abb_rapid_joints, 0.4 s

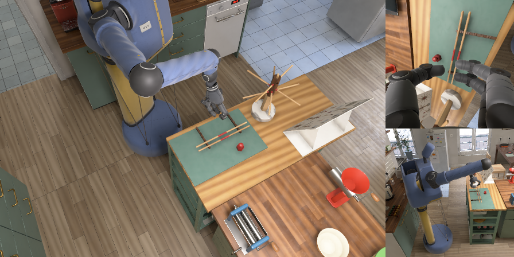R joints 112 27 -120 124 -71 -17 21, 707 -121 1099, 39 -11 -91, -88 26 -41, 19, tips 0 -22 158, 15 20 160, -15 20 160. Torso joints 840. Base. Camera 1076 -909 2419, -28 42 -86, 80 60 3
MoveAbsJ [112.1,27.0,-119.7,124.5,-71.4,-17.2,20.8], vmax, fine, tool0;
g_MoveTo 19.3;
Set_thumb [0.0,-21.7,158.3];
Set_index [15.2,19.9,160.0];
Set_middle [-15.2,20.2,160.1];
Set_torso [839.9];
Set_base [0.0,0.0,0.0];

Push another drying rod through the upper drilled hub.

MoveAbsJ [107.8,32.5,-124.7,127.1,-70.3,-23.1,23.6], vmax, fine, tool0;
g_MoveTo 18.8;
Set_thumb [0.0,-21.9,158.4];
Set_index [15.2,20.0,159.9];
Set_middle [-15.2,19.6,159.5];
